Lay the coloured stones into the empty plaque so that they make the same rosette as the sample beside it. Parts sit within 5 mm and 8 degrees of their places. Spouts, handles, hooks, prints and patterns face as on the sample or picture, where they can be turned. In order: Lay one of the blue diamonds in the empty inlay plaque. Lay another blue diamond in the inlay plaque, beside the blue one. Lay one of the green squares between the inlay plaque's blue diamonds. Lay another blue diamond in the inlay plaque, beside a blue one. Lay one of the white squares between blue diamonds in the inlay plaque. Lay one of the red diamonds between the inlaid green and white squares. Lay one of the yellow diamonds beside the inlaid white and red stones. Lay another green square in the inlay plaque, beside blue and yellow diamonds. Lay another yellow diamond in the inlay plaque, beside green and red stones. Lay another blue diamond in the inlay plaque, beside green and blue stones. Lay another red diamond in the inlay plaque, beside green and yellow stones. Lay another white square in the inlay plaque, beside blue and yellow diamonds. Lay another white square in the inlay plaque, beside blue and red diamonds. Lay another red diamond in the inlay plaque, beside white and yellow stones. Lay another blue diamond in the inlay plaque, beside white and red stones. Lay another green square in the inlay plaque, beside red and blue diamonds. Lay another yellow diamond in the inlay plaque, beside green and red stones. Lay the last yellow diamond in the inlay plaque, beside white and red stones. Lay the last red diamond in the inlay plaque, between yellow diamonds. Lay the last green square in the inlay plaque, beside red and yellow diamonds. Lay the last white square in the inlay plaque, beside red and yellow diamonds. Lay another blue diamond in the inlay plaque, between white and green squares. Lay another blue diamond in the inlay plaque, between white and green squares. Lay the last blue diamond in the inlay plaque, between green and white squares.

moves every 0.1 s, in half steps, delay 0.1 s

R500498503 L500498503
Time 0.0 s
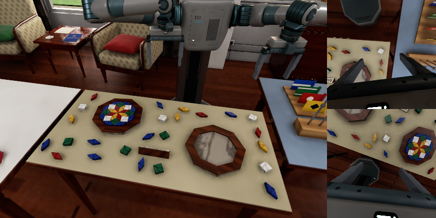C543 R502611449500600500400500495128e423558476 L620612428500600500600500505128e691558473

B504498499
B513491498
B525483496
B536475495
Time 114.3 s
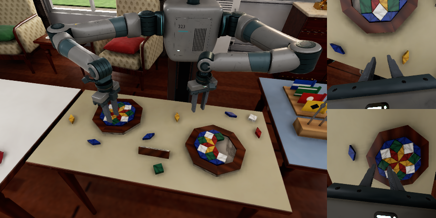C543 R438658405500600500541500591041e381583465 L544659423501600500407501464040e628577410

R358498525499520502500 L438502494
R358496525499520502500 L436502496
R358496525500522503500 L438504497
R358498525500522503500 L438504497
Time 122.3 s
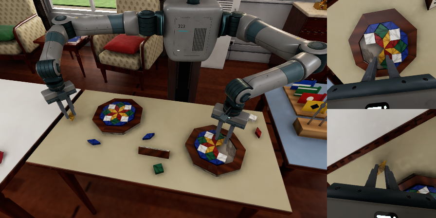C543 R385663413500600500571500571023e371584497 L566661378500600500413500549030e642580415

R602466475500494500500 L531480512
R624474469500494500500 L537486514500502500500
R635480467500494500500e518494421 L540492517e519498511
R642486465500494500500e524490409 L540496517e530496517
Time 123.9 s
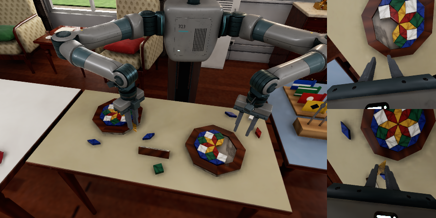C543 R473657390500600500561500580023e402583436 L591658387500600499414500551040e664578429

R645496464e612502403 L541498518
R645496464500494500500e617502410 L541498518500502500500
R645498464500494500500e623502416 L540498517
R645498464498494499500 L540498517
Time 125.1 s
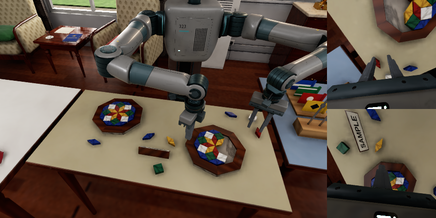C543 R529657376499600500554500584000e450583408 L607658393500600499414500552040e677578440

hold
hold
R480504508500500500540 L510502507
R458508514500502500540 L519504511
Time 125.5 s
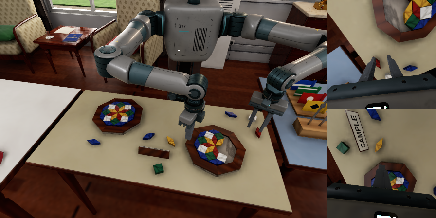C543 R529657376500600500553500584000e450584408 L607658393500600499415500552040e677578441

R430516521500502500540 L534508517
R414518527500502500513 L543510519500502500500
R414518527 L546510518
R425514525 L540510517
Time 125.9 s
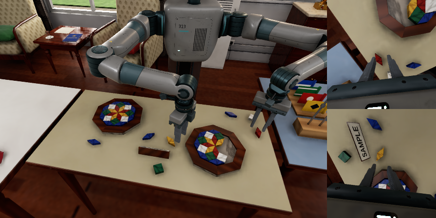C543 R519659378500600500554500584040e442585411 L613660395500600499415500552040e680579444

R451510516 L526506512
hold
hold
R496500502500502500500 L500498503
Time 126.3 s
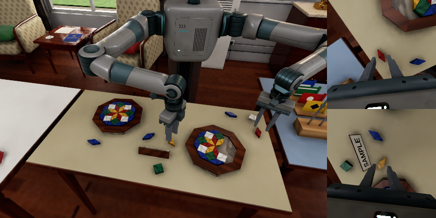C543 R511661381500600500554500584040e433586414 L617661396500600500415500553040e683580449

hold
R498498503
hold
hold
hold
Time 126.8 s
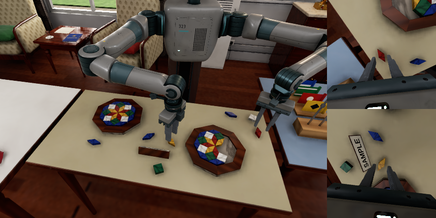C543 R511661381500600500555500583040e433586414 L617661397500600500415500553040e684580449

R496498502 L496498502
R494500501 L494496501
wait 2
L499498502
hold
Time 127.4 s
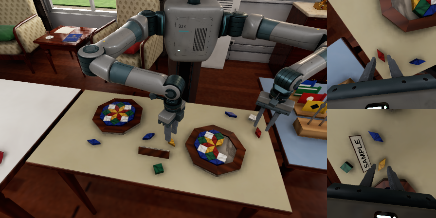C543 R510661381500600500555500583040e433586415 L616661396500600500415500553040e683580448

hold
R498516503500496500500
R498534503500494500500
R498544503
R498538503
R499528502
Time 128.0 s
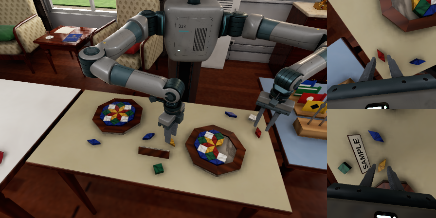C543 R510666381500600500553500585040e433589415 L617661396500600500415500553040e683580448

R499518502
R499508502
hold
hold
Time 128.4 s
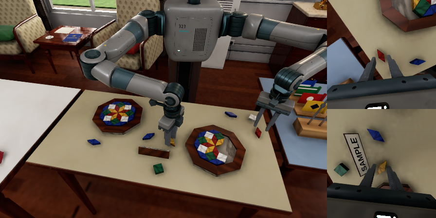C543 R510669381500600500553500585040e433591415 L617661396500600500415500553040e683580448

R499498502500498500460
hold
hold
hold
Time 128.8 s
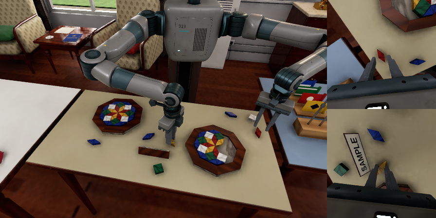C543 R510670381500600500552500585023e433591415 L617661396500600500415500553040e683580448

R500486503
R503464502
R514446498
R533442492
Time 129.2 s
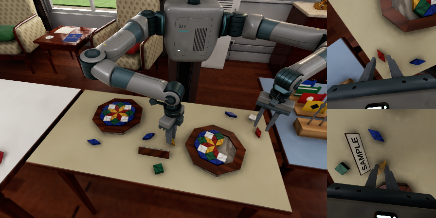C543 R511667381500600500552500585023e433590415 L617661396500600500415500553040e683580448

R558450485500498500500
R588462477
R610470471e606484463
R628478467498496499500e630486461
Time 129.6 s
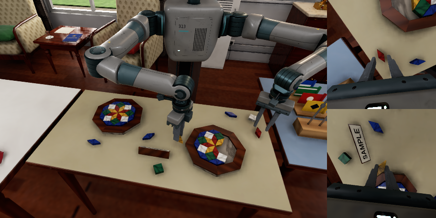C543 R520659378500600500552500586023e440586411 L616661396500600500415500553040e683580448

R636482465
R640490463498496499500
R640496463
R637504464498498499500
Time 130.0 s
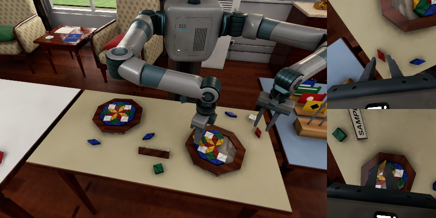C543 R542657372500600501550500587023e461584406 L617661396500600500415500553040e683580448

R625510467
R607514472497496498500
R578514480
hold
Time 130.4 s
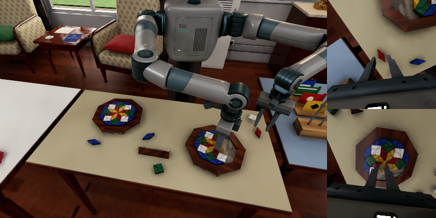C543 R562659367500600501549500587023e484585405 L617661396500600500415500553040e683580448

R517504497
hold
R499498502500500500500
hold
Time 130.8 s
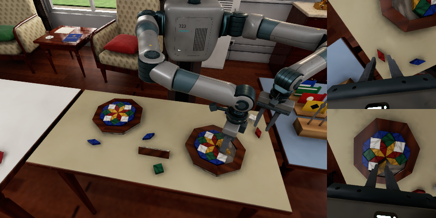C543 R566660366500600500548500588023e490586405 L616661396500600500415500553040e683580448

hold
R499508502 L499512502
R499518502 L499526502501500498500
R498524503 L499534502
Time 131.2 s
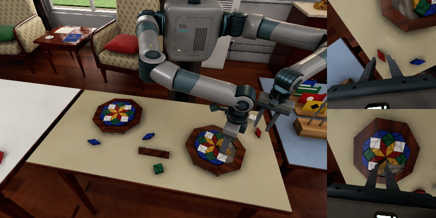C543 R566661366500600500548500588023e490587405 L617663396500600500415500553040e683581448

R496520502 L499534502
R490514503 L498528503
R488510503 L498522503
R488506503 L499514502
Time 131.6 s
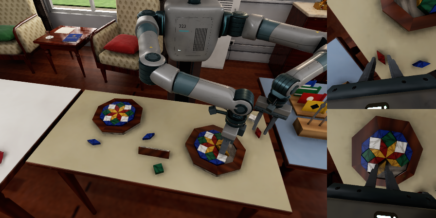C543 R566664366500600500548500588023e490589405 L617667396500600500415500553040e683583447

R490504503 L499510502
R493500503
hold
hold
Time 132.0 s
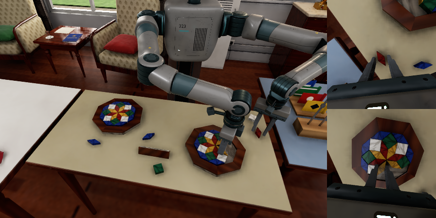C543 R564665366500600500548500588023e489589405 L617669396500600500415500553040e682584447

R498498503500500500510 L499498502500500500460
R498498503500500500507
hold
hold
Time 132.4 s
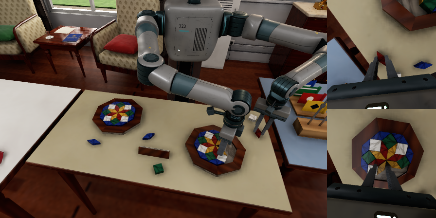C543 R564665366500600500548500588030e489589405 L617669396500600500415500553023e682584447

R497490500500502500500 L496486502500502500500
R494476501 L496464502500504500500
R488466499500506500500 L491446499500514500500
R478464496500512500500 L485442494500526500500
